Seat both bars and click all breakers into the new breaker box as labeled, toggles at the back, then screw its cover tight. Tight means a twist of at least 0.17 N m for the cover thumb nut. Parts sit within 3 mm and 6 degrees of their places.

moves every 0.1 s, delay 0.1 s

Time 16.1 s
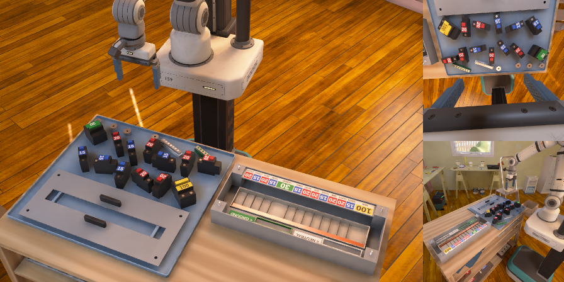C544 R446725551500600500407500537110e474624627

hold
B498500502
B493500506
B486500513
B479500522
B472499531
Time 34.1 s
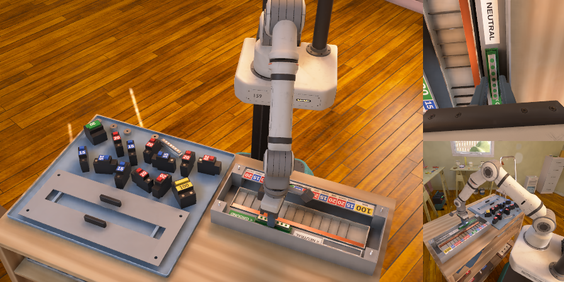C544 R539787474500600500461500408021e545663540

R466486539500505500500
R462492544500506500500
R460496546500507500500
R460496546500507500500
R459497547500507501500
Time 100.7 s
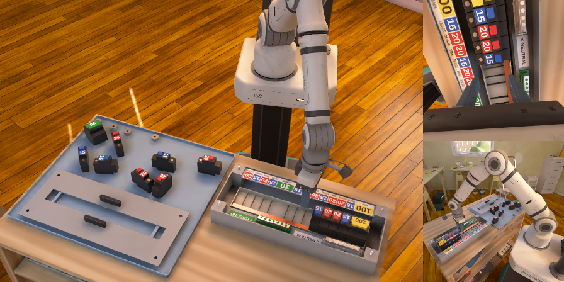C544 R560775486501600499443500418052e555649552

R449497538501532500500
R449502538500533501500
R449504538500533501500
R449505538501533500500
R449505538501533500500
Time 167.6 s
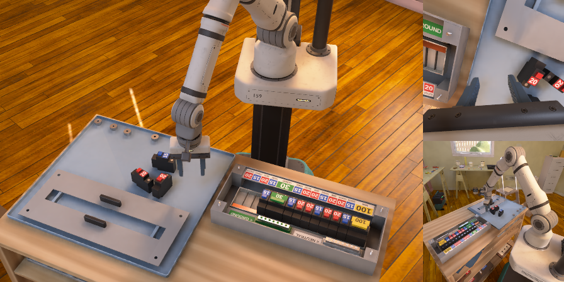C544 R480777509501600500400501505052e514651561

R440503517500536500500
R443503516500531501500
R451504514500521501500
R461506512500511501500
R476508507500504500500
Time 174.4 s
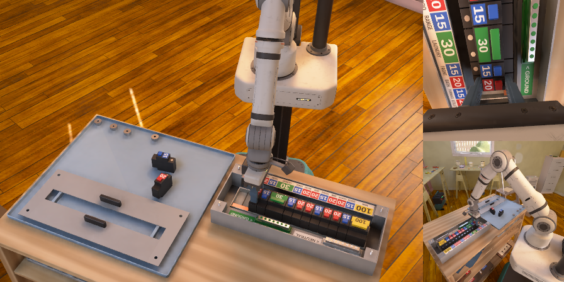C544 R530788495500600500460500408039e540655547

R500500500
hold
hold
R499499500
R498492501
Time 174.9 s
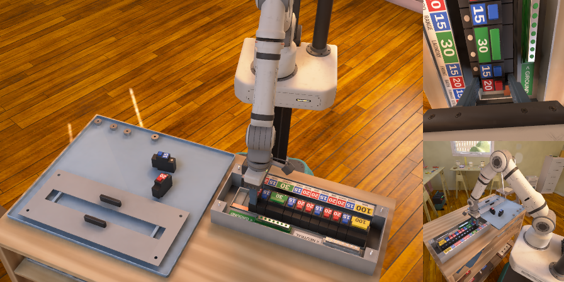C544 R530788495500600500460500408052e540654548

R494484503500501500500
R483478510500507500500
R470478519500515500500
R457483526500525500500
R450490530500532500500
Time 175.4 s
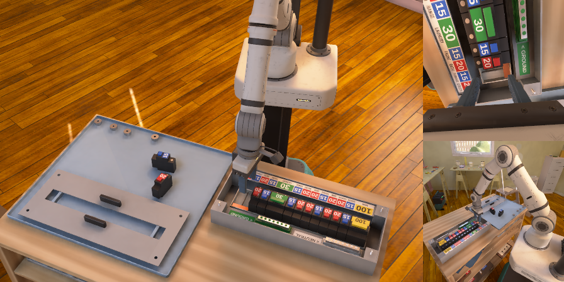C544 R521779501500600500447500415052e537649554

R447497533500536500500
R446500533501537500500
R446501533501537500500
R446501532501537500500
R446502532500537501500
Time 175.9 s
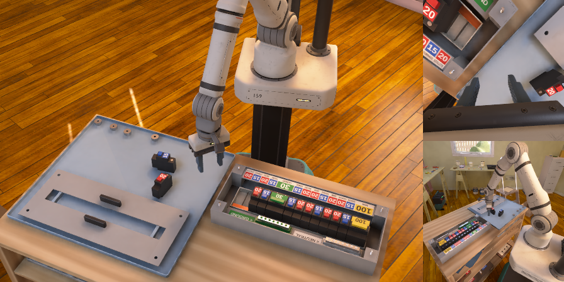C544 R494778517501600500407501464052e522645564

R446502533500536501500
R448501532500533501500
R450501530501529500500
R457503526501520500500
R466505521501511501500
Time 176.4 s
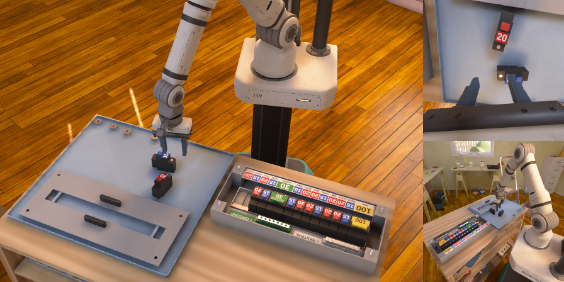C544 R467779533501600500403501522052e508647572

R479507513500505501500
R490508506
R497506502
R499502500
hold
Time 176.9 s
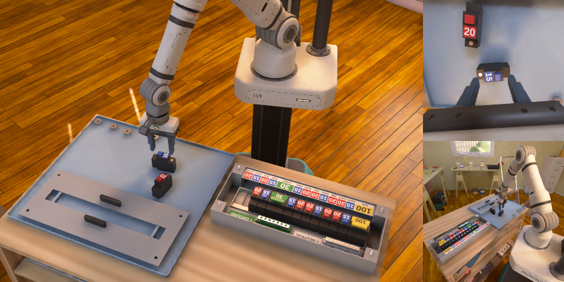C544 R459782538500600500404500529052e501650575

hold
R500507499
R500514499
R500517500
R500515500
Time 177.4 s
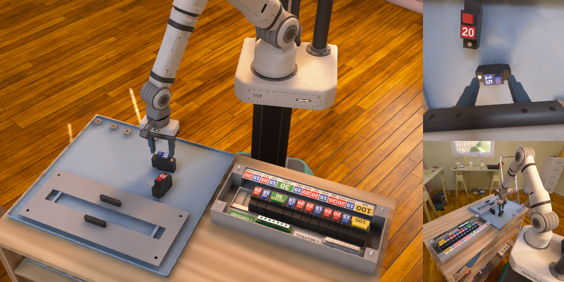C544 R459787537500600500404500529052e499653573

R501511500
R501507500500500500460
R500503500500500500460
R500501501500500500460
R500500500500500500460
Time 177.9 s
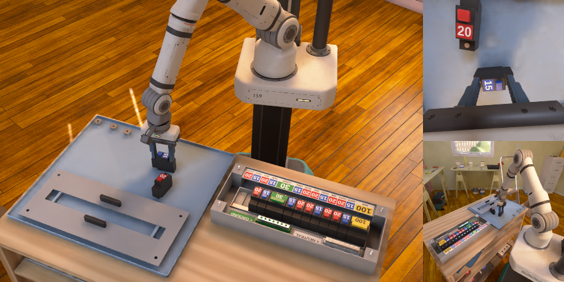C544 R459790537500600500404500529044e497655571

R500500500500500500460
hold
R500499500
R501493499
R505484497500498500500
R516475491500492500500
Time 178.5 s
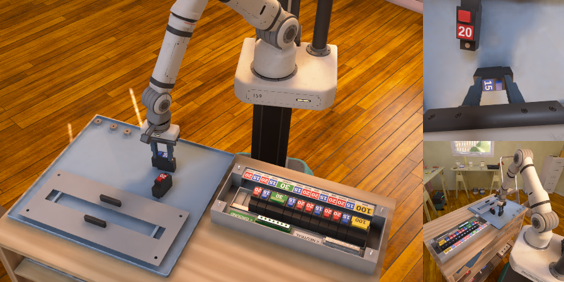C544 R459787537500600500404500528039e499653572

R528470483500485500500
R539473475500475500500
R547480471500467500500
R551487469500462500500
R552490468500461499500
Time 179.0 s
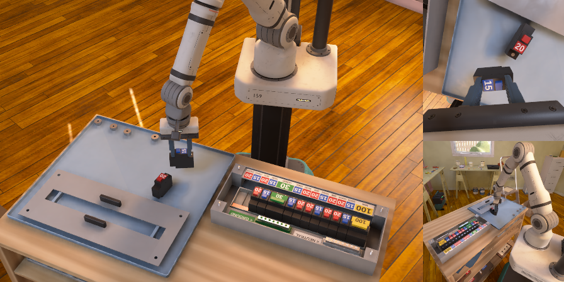C544 R477776526500600500401500489039e511645571

R552491468500461499500
R552492468500461500500
R552493468500461500500
R552495468500462499500
R550500469500466499500
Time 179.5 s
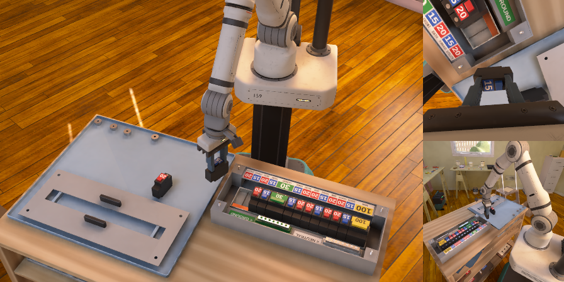C544 R504772510500600501432500427039e527643565

R547507471499473499500
R537515477499484500500
R525521485500493500500
R512520492
R504514497
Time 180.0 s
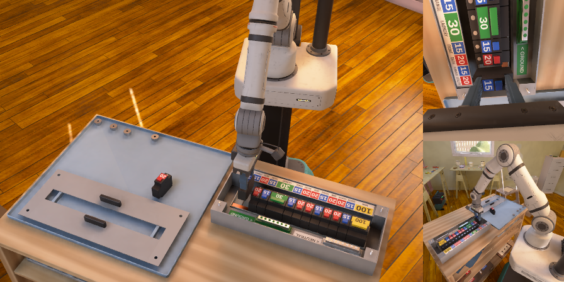C544 R524779499500600501460501408039e537648556

R500507500
R500502501
hold
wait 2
R501501500499500499500
R502503499
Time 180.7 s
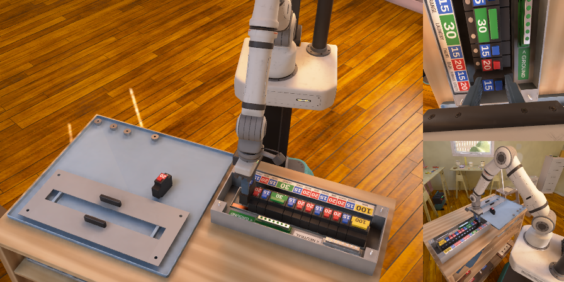C544 R524782498500600500460500408039e537650553

R501505500
R500507500
R500509501
R500510500
R500510500
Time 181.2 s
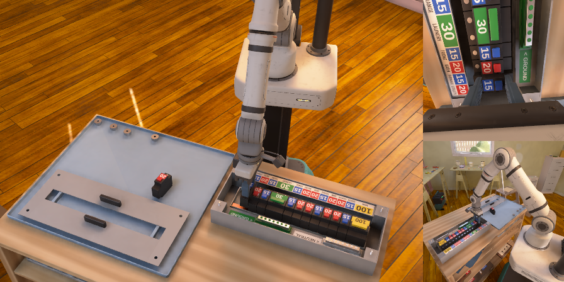C544 R525785498501600500460500408039e537652551

R500510500
R500510501
R500512500
R500516500
R500519500
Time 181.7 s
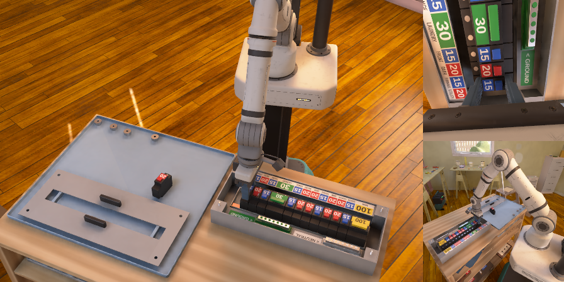C544 R525788498501600499460500408039e536654549

R500520501
hold
hold
R500510500
R500502500500500500513
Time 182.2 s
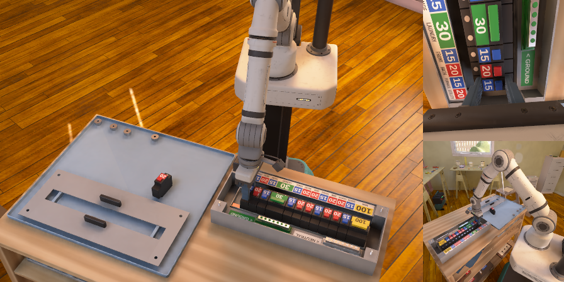C544 R525788498501600500460500408039e536654549

R500500500
hold
hold
R500498501
R498492501
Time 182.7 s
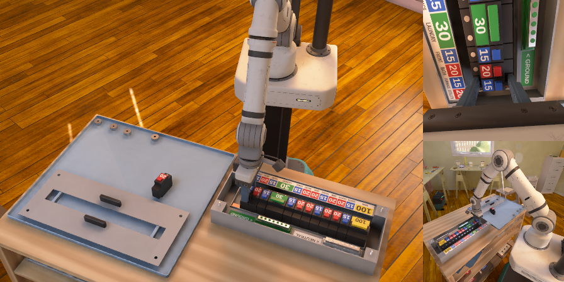C544 R525788498501600500460500408052e536654549

R494485502
R482479504
R468478507500501500500
R454483510500503500500
R445491513500504500500
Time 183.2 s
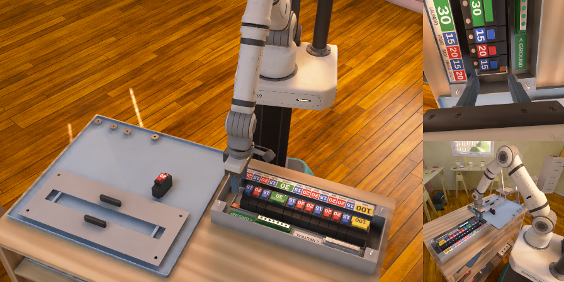C544 R512779501501600499458500409052e531649556

R441497514500504500500
R440500514501504500500
R441501514501504501500
R441502513500504501500
R442502514500503501500
